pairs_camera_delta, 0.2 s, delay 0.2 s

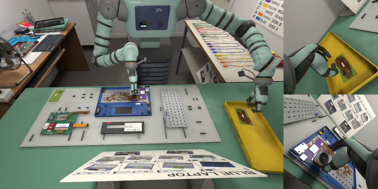R -40 -35 762, 1 69 73, 2 73 -69, 65, tips 13 1 105, 18 78 105, 3 78 105. L 509 63 629, 1 70 71, 9 -71 70, 12, tips 14 -22 90, 15 -57 92, 6 -36 62. Base. Camera 581, -1 -68 -73

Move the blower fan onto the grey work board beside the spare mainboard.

R: position x=-1 y=+15 z=+16 rotation rx=+0.0 ry=+0.0 rz=-0.1 grip=+1 thumb thumb_x=+0 thumb_y=+0 thumb_z=+0 index index_x=+0 index_y=+0 index_z=+0 middle middle_x=+0 middle_y=+1 middle_z=+0 | L: position x=+0 y=+0 z=+0 grip=+1 thumb thumb_x=+0 thumb_y=+0 thumb_z=+0 index index_x=+0 index_y=+0 index_z=+0 middle middle_x=+0 middle_y=+0 middle_z=+0
